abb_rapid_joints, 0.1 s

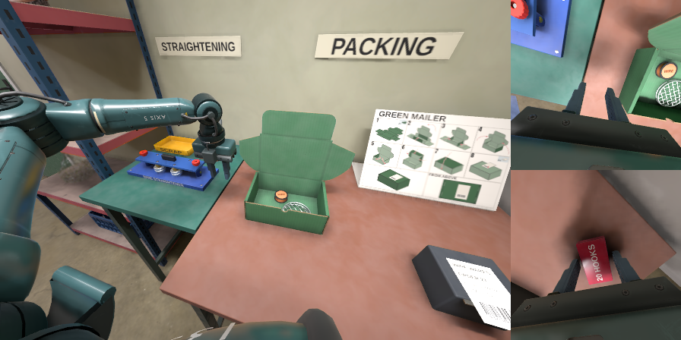R joints 122 105 -125 100 -101 85 -144, 312 -570 18, 5 -4 -100, -61 -79 0, 60. L joints 109 52 -107 99 -83 83 -130, 491 262 126, 10 1 -100, 7 -100 0, 36. Torso joints 329. Base. Camera 113 26 453, 77 24 -59, 30 -95 0
T_ROB_R: MoveAbsJ [121.9,104.8,-125.0,100.4,-100.6,84.6,-144.0], vmax, fine, tool0;
T_ROB_R: g_MoveTo 60.1;
T_ROB_L: MoveAbsJ [109.0,51.7,-106.6,99.4,-83.1,83.3,-130.1], vmax, fine, tool0;
T_ROB_L: g_MoveTo 36.3;
Set_torso [329.0];
Set_base [0.0,0.0,0.0];

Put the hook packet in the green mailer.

T_ROB_R: MoveAbsJ [121.8,104.9,-124.9,100.9,-101.1,84.5,-143.6], vmax, fine, tool0;
T_ROB_R: g_MoveTo 57.1;
Set_base [0.1,0.0,0.0];
